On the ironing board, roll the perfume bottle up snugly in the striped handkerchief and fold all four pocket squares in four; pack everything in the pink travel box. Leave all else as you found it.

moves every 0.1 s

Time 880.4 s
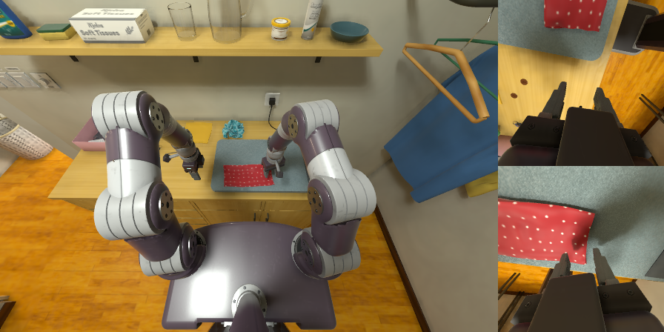C558 R525682353500600499595500531046e534565319 L441668347500600500499500400054e445553308 E500557

R497503506501517500500
R497504505500518500500
R497505505500518500500
R498506505501516500500
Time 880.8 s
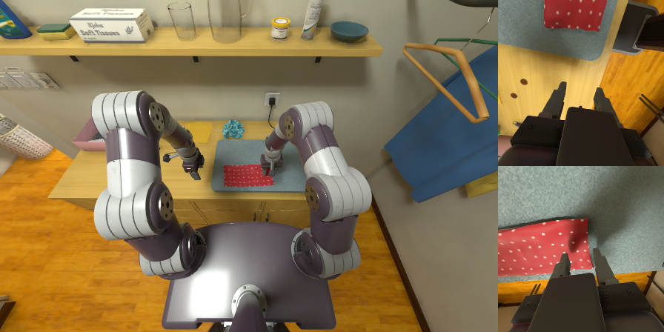C558 R524685356500600499600500505046e533567321 L441668347500600500499500400054e445553308 E500557

R499503503501509500500
R500500501500503501500
R500499499
hold
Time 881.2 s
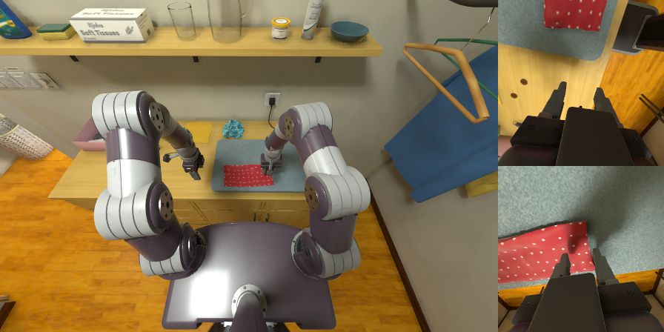C558 R524685357500600499600500499046e533569321 L441668347500600500499500400054e445553308 E500557

R500500499501500500503
R500505502501499502500
R500509504501498503500
R500510503
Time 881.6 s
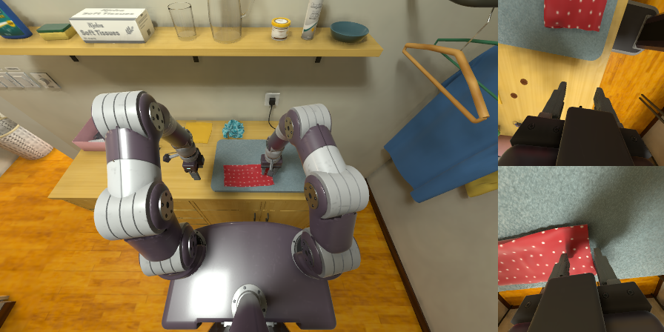C558 R523688358497600500600503501049e533570323 L441668347500600500499500400054e445553308 E500557

R500508501
R500506499
R500504498 L500499499
hold
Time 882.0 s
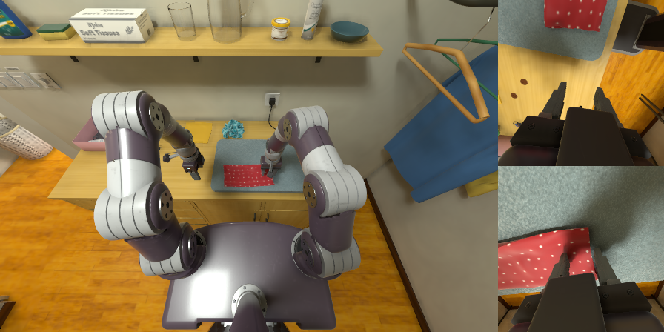C558 R523691358497600500600503501049e533573324 L441668347500600500499500400054e445553308 E500557

R501501499
hold
hold
hold
R500500499
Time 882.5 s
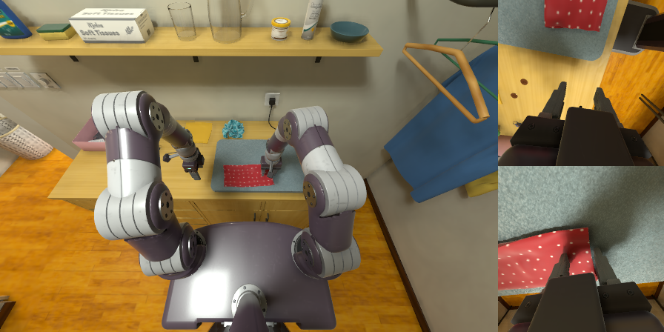C558 R523691358497600500600503501049e533573324 L441668347500600500499500400054e445553308 E500557

R500502499
R500504499
R500504499
R500505499
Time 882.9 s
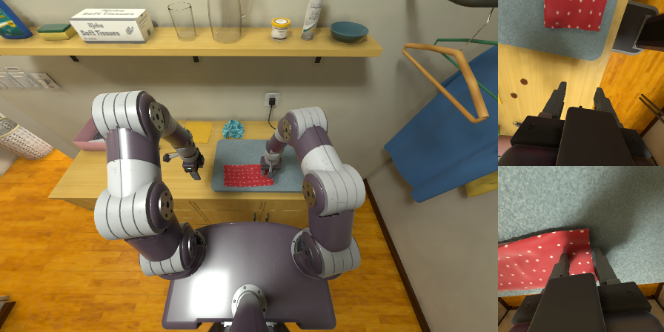C558 R523692359497600500600503501049e533574325 L441668347500600500499500400054e445553309 E500557

R500505499500500501493
R498504499
R496504499500500501490
R494503499
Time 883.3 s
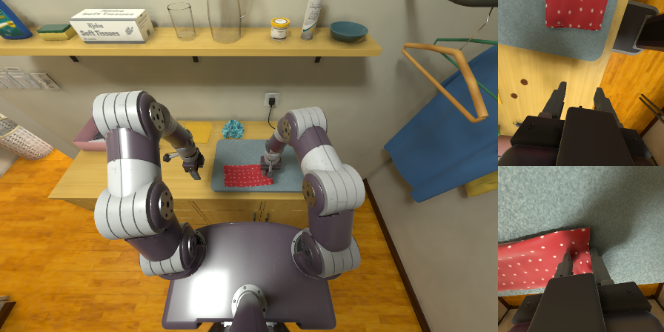C558 R523692359497600500600503501036e532574325 L441668347500600500499500400054e445553309 E500557

R494503499500500500490
R493503499
R495503499501500500494
R496503498
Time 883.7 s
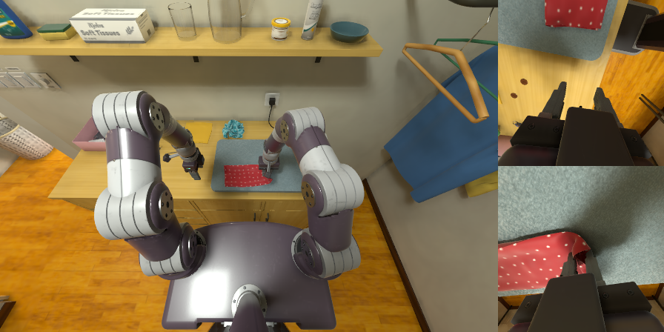C558 R521692359497600501600503502020e531574325 L441668347500600500499500400054e445553309 E500557

R496503498500500500494
R495503499
R496503499500500500495
R496503498
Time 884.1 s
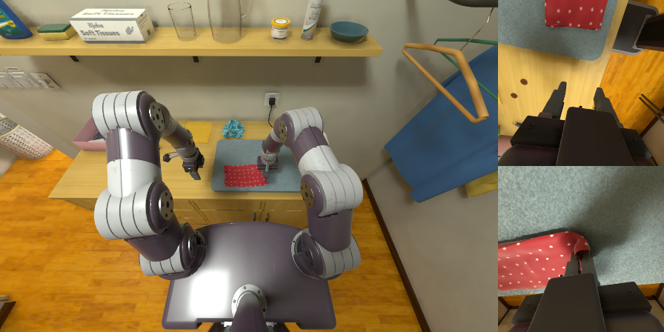C558 R519692359497600500600503502010e530574325 L441668347500600500499500400054e445553309 E500557

R495503498500500500495
R495503498500500500495
R495504499
hold
